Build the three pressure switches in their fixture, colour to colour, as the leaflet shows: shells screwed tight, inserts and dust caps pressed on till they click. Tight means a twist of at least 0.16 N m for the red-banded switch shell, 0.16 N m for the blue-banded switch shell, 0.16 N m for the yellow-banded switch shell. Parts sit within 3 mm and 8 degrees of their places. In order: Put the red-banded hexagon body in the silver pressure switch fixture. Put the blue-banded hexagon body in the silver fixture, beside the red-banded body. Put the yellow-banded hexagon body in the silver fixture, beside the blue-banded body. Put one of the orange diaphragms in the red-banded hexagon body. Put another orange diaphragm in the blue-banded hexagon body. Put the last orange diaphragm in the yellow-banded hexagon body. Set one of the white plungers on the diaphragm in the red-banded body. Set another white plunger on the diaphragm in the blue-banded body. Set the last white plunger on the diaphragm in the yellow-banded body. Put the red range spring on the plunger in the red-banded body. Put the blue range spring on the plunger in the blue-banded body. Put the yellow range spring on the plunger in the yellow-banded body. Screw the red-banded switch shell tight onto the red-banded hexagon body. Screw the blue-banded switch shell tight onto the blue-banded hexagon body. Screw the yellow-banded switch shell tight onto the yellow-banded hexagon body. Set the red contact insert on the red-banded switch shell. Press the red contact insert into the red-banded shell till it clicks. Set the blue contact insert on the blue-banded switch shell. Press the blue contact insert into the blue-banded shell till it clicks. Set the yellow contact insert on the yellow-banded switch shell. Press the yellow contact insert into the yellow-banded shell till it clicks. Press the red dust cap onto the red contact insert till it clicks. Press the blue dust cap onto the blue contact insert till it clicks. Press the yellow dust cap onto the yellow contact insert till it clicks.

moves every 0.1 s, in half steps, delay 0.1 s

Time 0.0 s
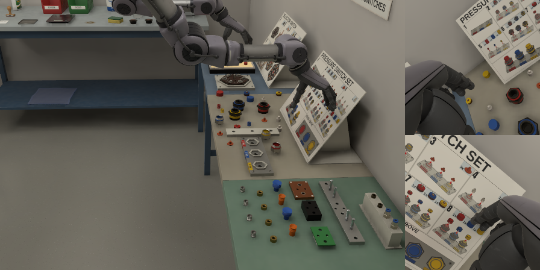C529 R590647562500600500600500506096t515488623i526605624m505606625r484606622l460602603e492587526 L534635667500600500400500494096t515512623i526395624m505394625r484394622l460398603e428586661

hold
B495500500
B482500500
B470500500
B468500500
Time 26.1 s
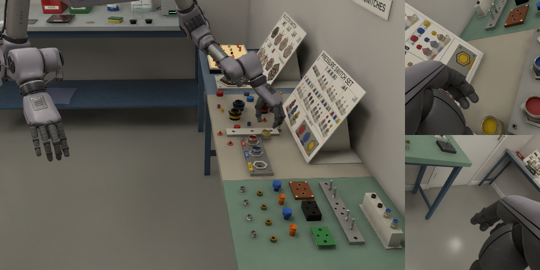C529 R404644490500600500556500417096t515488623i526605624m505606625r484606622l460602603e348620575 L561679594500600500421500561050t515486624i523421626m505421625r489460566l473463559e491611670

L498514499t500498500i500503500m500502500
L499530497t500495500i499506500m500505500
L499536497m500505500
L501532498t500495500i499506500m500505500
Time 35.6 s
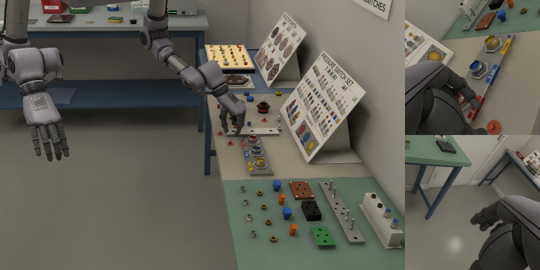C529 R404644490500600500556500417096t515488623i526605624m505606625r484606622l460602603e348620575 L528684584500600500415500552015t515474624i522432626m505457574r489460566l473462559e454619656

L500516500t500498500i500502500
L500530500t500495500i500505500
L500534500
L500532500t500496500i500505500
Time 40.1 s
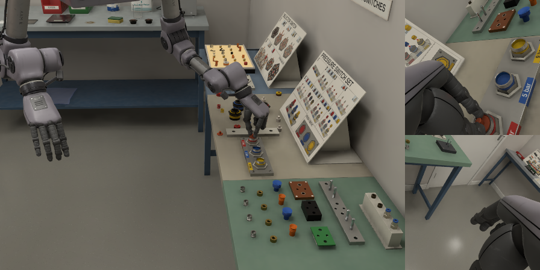C529 R404644490500600500556500417096t515488623i526605624m505606625r484606622l460602603e348620575 L548684581500600500415500553003t514468625i521443627m505457568r488459560l473461554e474621654

L467468527500516500500t500504500i500494500m500500504l500501503
L442482543500524500500i500501501m500500503r500500502
L427496557500528500500t500498500r500500501l500500501
L425504556500526500500i500502500r500500501l500500501
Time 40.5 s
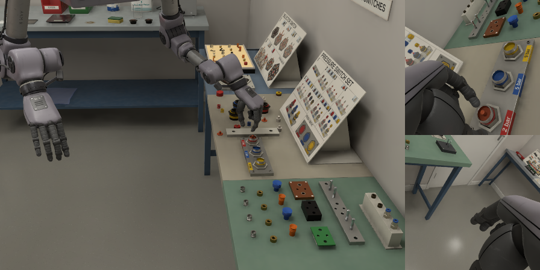C529 R404644490500600500556500417096t515488623i526605624m505606625r484606622l460602603e348620575 L541678586500600500421500562017t515476624i522430626m505457573r489460565l473462558e471617663

L424510558500528500500t500499500
L431516552499526502500
L444522544499524502500
L462526531499522502500
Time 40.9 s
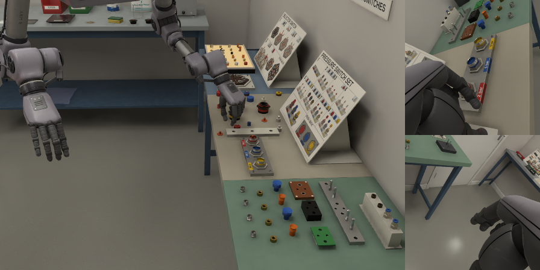C529 R404644490500600500556500417096t515488623i526605624m505606625r484606622l460602603e348620575 L525680598501600501435500576015t515474624i522432626m505457574r489460566l473462559e462609678

L480518514
L494508504500504500500
L500502500
hold
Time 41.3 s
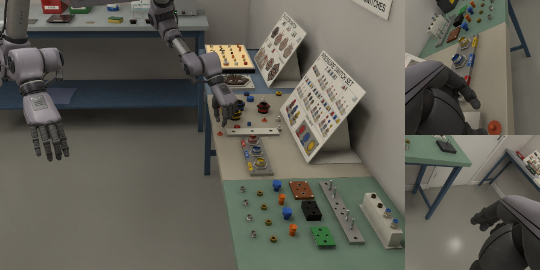C529 R404644490500600500556500417096t515488623i526605624m505606625r484606622l460602603e348620575 L520684602500600500443500582015t515474624i522432626m505457574r489460566l473462559e459606681

L500502500t500499500i500502500
L501514498t500496500i499505500
L501528498
L498534499t500496500i499505500
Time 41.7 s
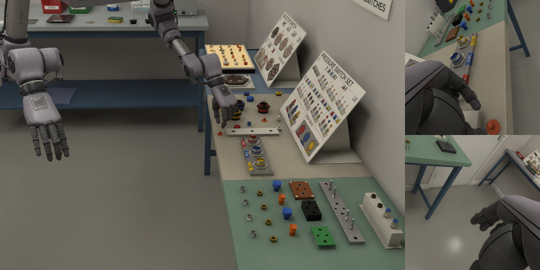C529 R404644490500600500556500417096t515488623i526605624m505606625r484606622l460602603e348620575 L520685602500600500443500583013t515473624i522434626m505457574r489460566l473462559e459606681

L498532499t500496500i499505500
L500528500t500496500i499505500
L500520500t500496500i499506500
L499512502t500496500i499506500
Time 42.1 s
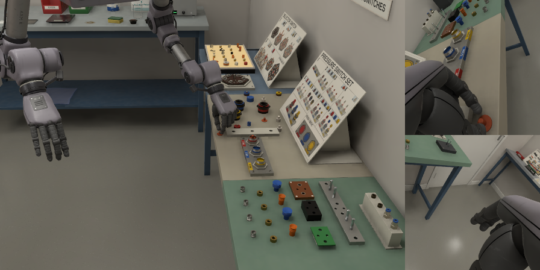C529 R404644490500600500556500417096t515488623i526605624m505606625r484606622l460602603e348620575 L520692602500600500443500582004t515468624i521441626m505457574r489460566l473462559e458609677

Lt500496500i499506500
Lt500496500i499506499
Lt500499500i500503499
L500500500t501495498i500506497m500500498r500500498l500500499
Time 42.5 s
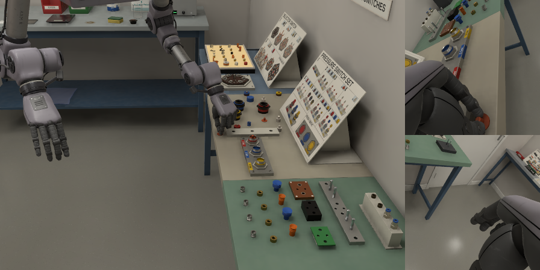C529 R404644490500600500556500417096t515488623i526605624m505606625r484606622l460602603e348620575 L520693602500600500443500582000t515465625i521446626m505457574r489460566l473462559e458609676

Lm500500497r500500497l500500497
Lt501493498i499507498m500500497
L500498500m500500497r500500497
L501494498m500500497l500499498
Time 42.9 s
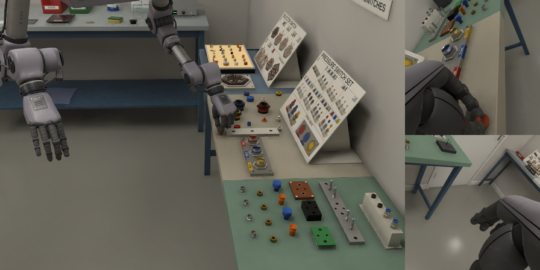C529 R404644490500600500556500417096t515488623i526605624m505606625r484606622l460602603e348620575 L520693602500600500443500582000t514464624i521447626m505457571r489460563l473462557e458609676

L508480490
L516464478m500500498r500499498l500499498
L532458456
L548462436
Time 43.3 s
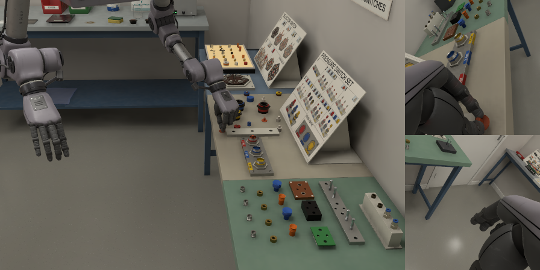C529 R404644490500600500556500417096t515488623i526605624m505606625r484606622l460602603e348620575 L522688599500600500443500582000t514464624i521447626m505457568r489459560l473461555e460609677

L560468419
L561474418
L559482417
L562486416
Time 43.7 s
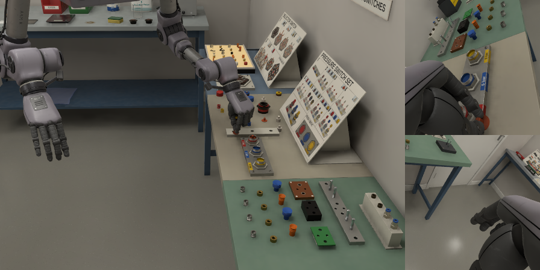C529 R404644490500600500556500417096t515488623i526605624m505606625r484606622l460602603e349620575 L533682584500600500443500582000t514464624i521447626m505457568r488459560l473461554e469616665

L560492419
L553498428
L541508444
L526514462
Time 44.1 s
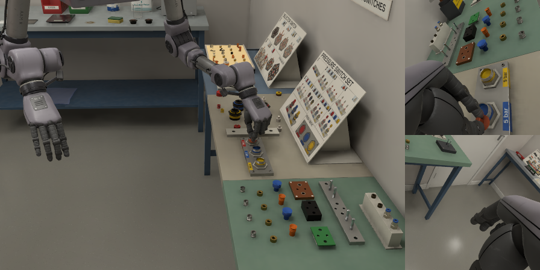C529 R404644490500600500556500417096t515488623i526605624m505606625r484606622l460602603e349620575 L547681565500600500444500583000t514464624i521447626m505457568r488459560l473461554e479622647

L512512483
L504504495
hold
hold
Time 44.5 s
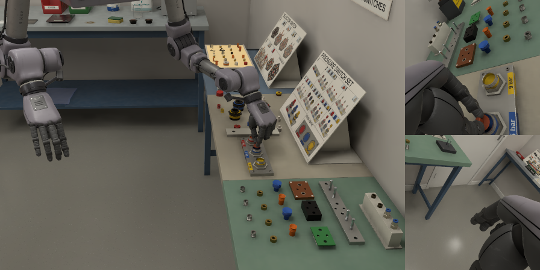C529 R404644490500600500556500417096t515488623i526605624m505606625r484606622l460602603e348620575 L549683562500600500443500583000t514464624i521447626m505457568r488459560l473461554e481623641

L499502497
L499506496
L499510496
L500510500t503494499
L500506500
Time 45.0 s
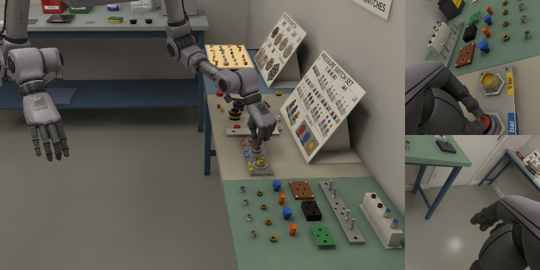C529 R404644490500600500556500417096t515488623i526605624m505606625r484606622l460602603e348620575 L549683561500600500443500582000t514464624i521447626m505457568r488459560l473461554e481624640

hold
L500502500
hold
Lt502495499i500504499
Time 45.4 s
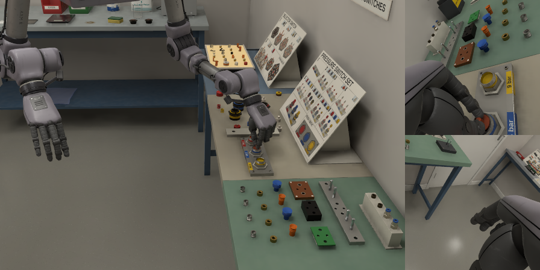C529 R404644490500600500556500417096t515488623i526605624m505606625r484606622l460602603e348620575 L549685561500600500443500582000t515465625i521448626m505457568r488459560l473461554e481624639

Lt501498500i500501500
L500500500500498500500t500501500i500499500
L500500500
L500500500500502500500i500499500
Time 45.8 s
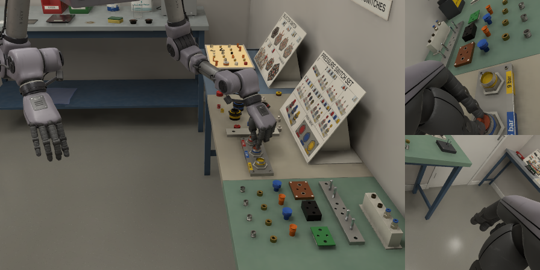C529 R404644490500600500556500417096t515488623i526605624m505606625r484606622l460602603e348620575 L549685562500600500443500582000t515466625i521447626m505457568r488459560l473461554e481624640

L500500500500500500500t500501500i500499500
Lt500503500i500496500
Lt500507500i501491499m500500502r500501502l500501502
L499498502500502500500t500511499i501488499m500500504r500501504l500501503
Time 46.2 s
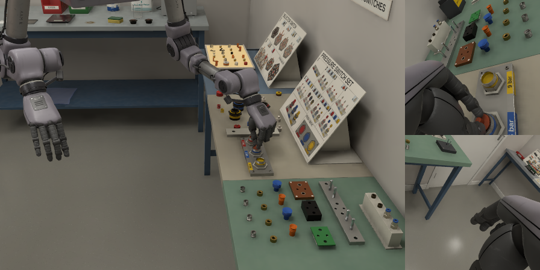C529 R404644490500600500556500417096t515488623i526605624m505606625r484606622l460602603e348620575 L549684562500600500443500582001t515467625i521445626m505457568r488459560l473461554e481624640

L502482507500500500500i501489499m500500505r500501505l500501504
L504468518500494500500t500504499m500500504
L512470549500486500500t500499500i500498500m500500503r500500502l500500502
L519482579502480501500r500500501
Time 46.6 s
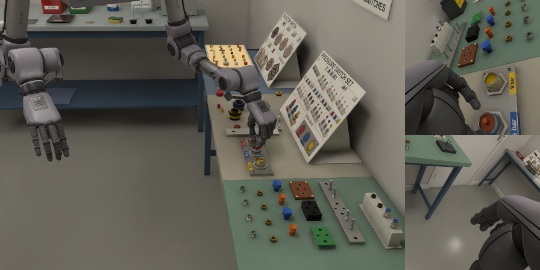C529 R404644490500600500556500417096t515488623i526605624m505606625r484606622l460602603e348620575 L550681563500600500442500581017t515477624i522433625m505457572r489460564l473462558e481623642

L522492595502476501500r500500501l500500501
L523496597500476500500
L524500600500476500500
L524502600500476500500
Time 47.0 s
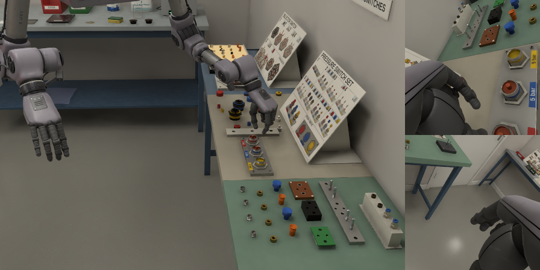C529 R404644490500600500556500417096t515488623i526605624m505606625r484606622l460602603e348620575 L554678582500600501429500570015t515475624i522433625m505457574r489460566l473462559e485617661

L523502597500478500500
L524504600500478500500
L524506600500476500500
L523508597500476500500
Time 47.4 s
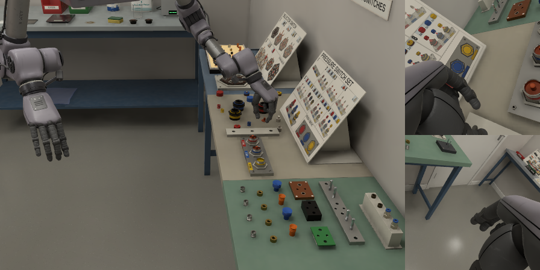C529 R404644490500600500556500417096t515488623i526605624m505606625r484606622l460602603e348620575 L559679604500600501418499557015t515475624i522433625m505457574r489460566l473462559e492604679

L522512595500476500500
L521514590500476500500
L518518576500478500500
L513520553501482498500
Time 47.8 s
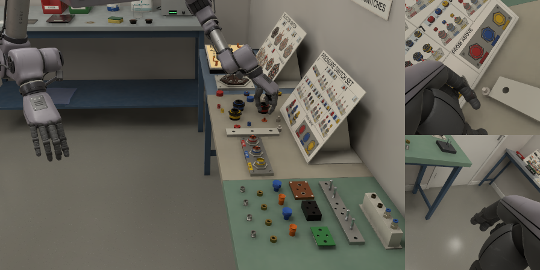C529 R404644490500600500556500417096t515488623i526605624m505606625r484606622l460602603e348620575 L564681625499600500409499541015t515475624i522433625m505457574r489460566l473462559e497592690

L507514528501490498500
L500506511500496500500
hold
hold
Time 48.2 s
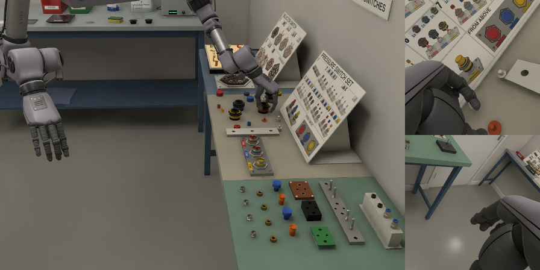C529 R404644490500600500556500417096t515488623i526605624m505606625r484606622l460602603e348620575 L566684632500600500406500534015t515475624i522433625m505457574r489460566l473462559e497590691

L501516498t500499500
L501530498t500495500i499503500
L499534497
L500532500t500496500i500503500
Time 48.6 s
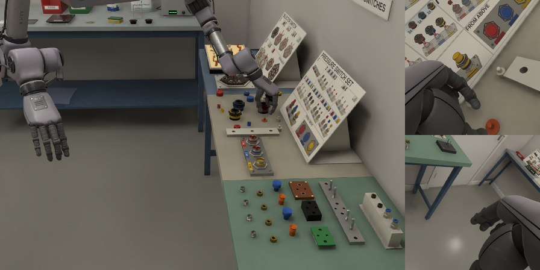C529 R404644490500600500556500417096t515488623i526605624m505606625r484606622l460602603e349620575 L566686632500600500406500533015t515474624i522433625m505457574r489460566l473462559e495594689

L500528500t500496500i500504500
L500520500t500496500
L500510500t500496500i500504500
Lt500496500i500504500
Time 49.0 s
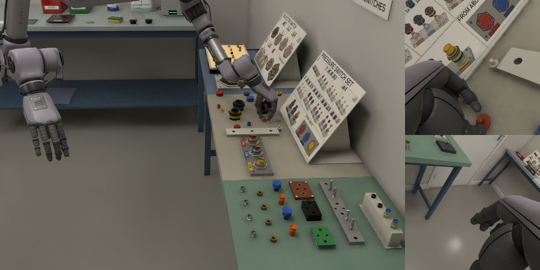C529 R404644490500600500556500417096t515488623i526605624m505606625r484606622l460602603e349620575 L565693632500600500406500533007t515469624i522437625m505457574r489460566l473462559e492599685

Lt500496500i500504500
Lt500496500i500504500
Lt500496500i500504500
Lt500496500i500504500
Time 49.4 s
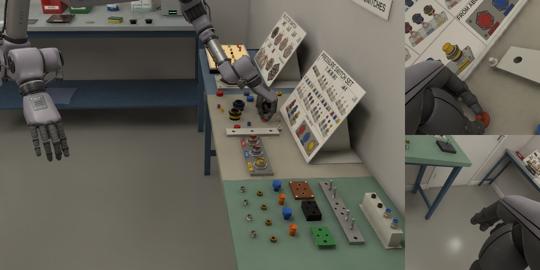C529 R404644490500600500556500417096t515488623i526605624m505606625r484606622l460602603e348620575 L566693632500600500406500534000t515464624i521442625m505457574r489460566l473462559e492600685

Lt501498499i500502499
Lt501495498i500504498m500500498r500500498l500500498
Lm500500497r500500497
Lt501494499i500506499m500500497l500500497
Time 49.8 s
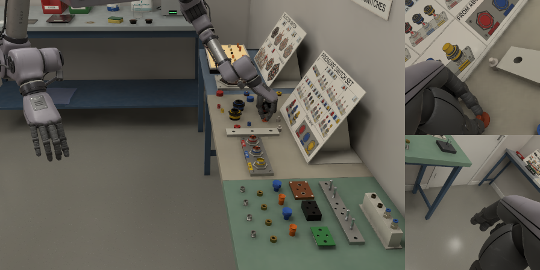C529 R404644490500600500556500417096t515488623i526605624m505606625r484606622l460602603e348620575 L566693632500600500406500534000t515463625i521443626m505457574r489460566l473462559e492600685

Lm500500497r500500497
L499494497m500500497l500500498
L497478484500504500500m500500497r500499498l500499498
L494466464500508500500
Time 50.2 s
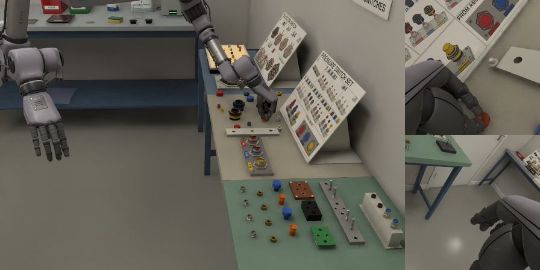C529 R404644490500600500556500417096t515488623i526605624m505606625r484606622l460602603e348620575 L565693632500600500406500533000t515462625i521444626m505457570r489460562l473462556e492599685

L490462433500510500500
L485466410500510500500
L483472398500510500500
L480476393500510500500
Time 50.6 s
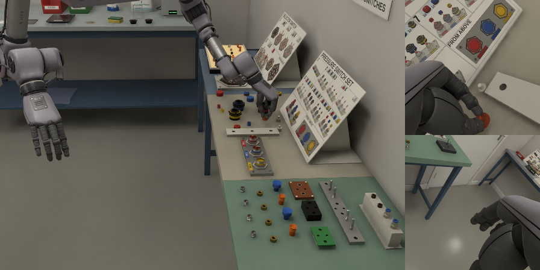C529 R404644490500600500556500417096t515488623i526605624m505606625r484606622l460602603e349620575 L563685619500600500408500540000t515462625i521444626m505457568r488459561l473461555e492601683

L479478391500510500500
L480482389500510500500
L482484388500510500500
L482486390500510500500
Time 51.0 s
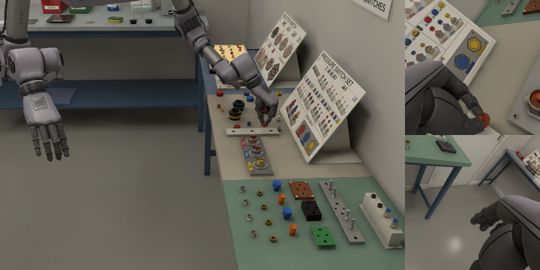C529 R404644490500600500556500417096t515488623i526605624m505606625r484606622l460602603e349620575 L560681598500600501411500545000t515462625i521444626m505457568r488459561l473461555e486614667

L481490392500510500500
L481492392500510500500
L480494389499510502500
L480498389500510500500
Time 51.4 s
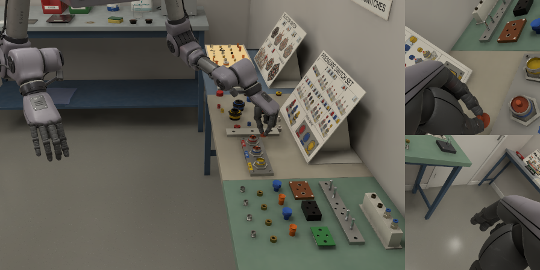C529 R404644490500600500556500417096t515488623i526605624m505606625r484606622l460602603e349620575 L555678572500600501415500553000t515462625i521444626m505457568r488459561l473461555e480623645

L482504396500510500500
L483510405500510500500
L488520432500508500500
L491524459
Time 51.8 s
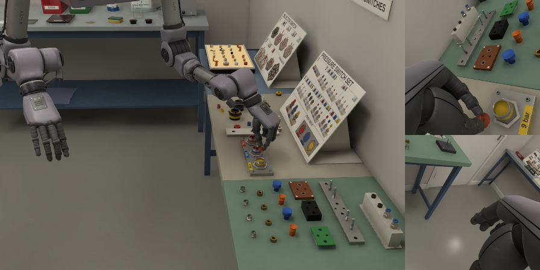C529 R404644490500600500556500417096t515488623i526605624m505606625r484606622l460602603e349620575 L551679549500600501419499559000t515461625i521444626m505457568r488459561l473461555e477625622

L497516484498502499500
L499506496
hold
L500500500
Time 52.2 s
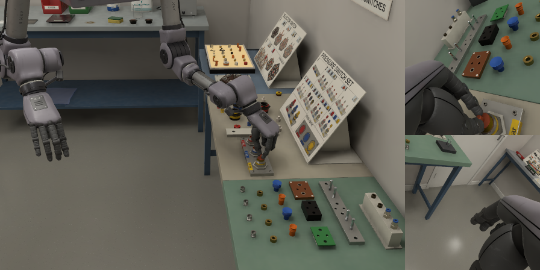C529 R404644490500600500556500417096t515488623i526605624m505606625r484606622l460602603e348620575 L550682543500600500421500561000t515461625i521444626m505457568r488459561l473461555e476624617

L500500500
L499502502
L497506503
L497510501
L498512499
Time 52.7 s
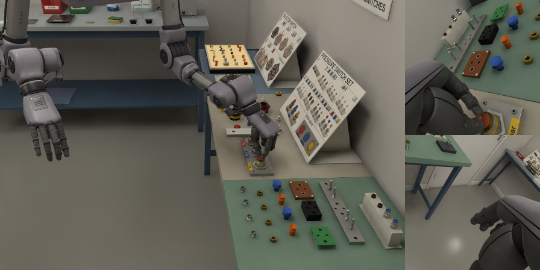C529 R404644490500600500556500417096t515488623i526605624m505606625r484606622l460602603e348620575 L550683544500600500421500561000t515461625i521444626m505457568r488459561l473461555e476624617

hold
hold
hold
Lr500500499
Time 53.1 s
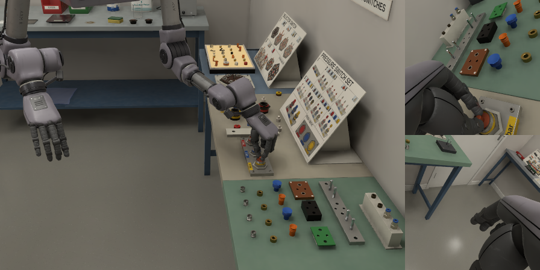C529 R404644490500600500556500417096t515488623i526605624m505606625r484606622l460602603e348620575 L550685544500600500421500561000t514461625i521444626m505457568r488459561l473461555e476624617

L500500500500502500500t501498499i500503499
Lt500501500i500499500r500500501
L500500500500500500500r500500501
L500500500500496500500t500501500i500499500
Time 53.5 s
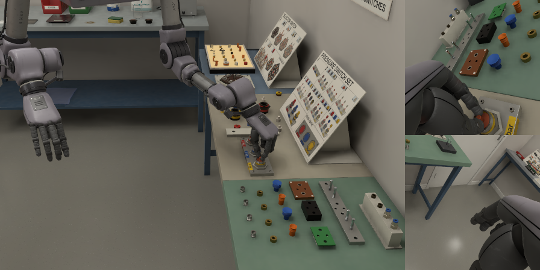C529 R404644490500600500556500417096t515488623i526605624m505606625r484606622l460602603e348620575 L550685544500600500421500562000t514462625i521444626m505457568r488459560l473461555e476624617

Lt500501500i500499500
L500498500500500500500t500502500i500498500
L504482501t500507500i500494500m500500501l500500501
L512468502t501509500i501491500m500500503r500501502l500501503
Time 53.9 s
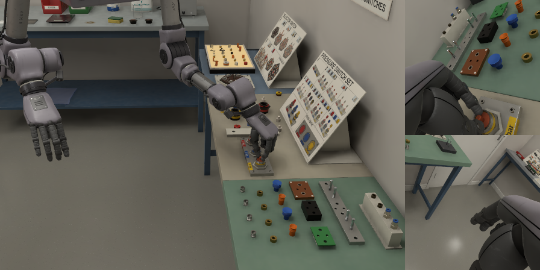C529 R404644490500600500556500417096t515488623i526605624m505606625r484606622l460602603e348620575 L550684544500600500420500561000t514463625i521442626m505457568r488459561l473461555e476624617

L540468508t501510500i501491500m500500505r500501504
L567480515t501510500i501491500l500501503
L584492521t500507500m500500503r500500503l500500502
L588500520m500500502
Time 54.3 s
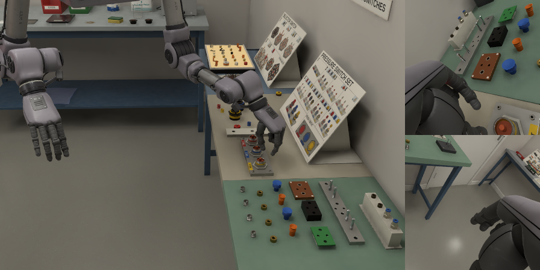C529 R404644490500600500556500417096t515488623i526605624m505606625r484606622l460602603e348620575 L558679545500600500421500561015t515474625i522432626m505457572r489460564l473462558e483624619

L588508520l500500501
L582514520
L562522516
L543524511
